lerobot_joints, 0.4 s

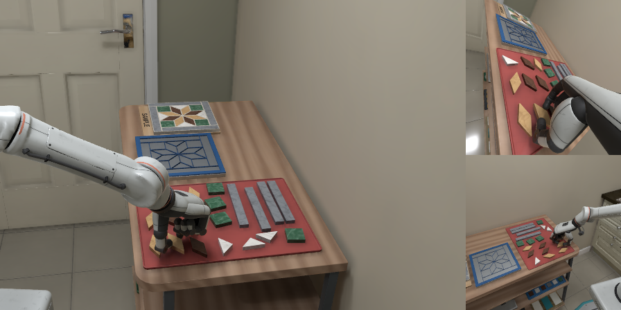R joints -23 -4 127 31 36 -73, 470 269 21, 0 0 -100, 56 83 0, 12, tips 25 42 155, 25 89 157, 9 61 93, -14 58 84, -30 58 76. Torso joints 378. Base. Camera 548 -777 891, 4 86 -50, 100 -1 6
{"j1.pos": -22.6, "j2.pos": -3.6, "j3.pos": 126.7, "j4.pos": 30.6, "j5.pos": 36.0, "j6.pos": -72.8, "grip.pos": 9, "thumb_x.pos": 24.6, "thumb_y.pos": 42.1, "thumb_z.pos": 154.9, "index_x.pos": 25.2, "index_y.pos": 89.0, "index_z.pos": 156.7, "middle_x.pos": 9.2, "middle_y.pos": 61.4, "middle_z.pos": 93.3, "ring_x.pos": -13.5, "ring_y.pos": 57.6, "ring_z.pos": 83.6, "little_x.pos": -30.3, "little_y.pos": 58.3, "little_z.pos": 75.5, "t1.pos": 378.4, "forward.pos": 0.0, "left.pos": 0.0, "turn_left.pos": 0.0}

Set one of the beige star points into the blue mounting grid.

{"j1.pos": -27.3, "j2.pos": -3.0, "j3.pos": 121.8, "j4.pos": 25.5, "j5.pos": 39.4, "j6.pos": -68.4, "grip.pos": 0, "thumb_x.pos": 25.2, "thumb_y.pos": 49.2, "thumb_z.pos": 152.3, "index_x.pos": 26.2, "index_y.pos": 82.3, "index_z.pos": 153.9, "middle_x.pos": 9.2, "middle_y.pos": 63.0, "middle_z.pos": 89.7, "ring_x.pos": -14.1, "ring_y.pos": 60.1, "ring_z.pos": 79.8, "little_x.pos": -30.3, "little_y.pos": 59.5, "little_z.pos": 72.6, "t1.pos": 378.4, "forward.pos": 0.0, "left.pos": -0.2, "turn_left.pos": 0.0}
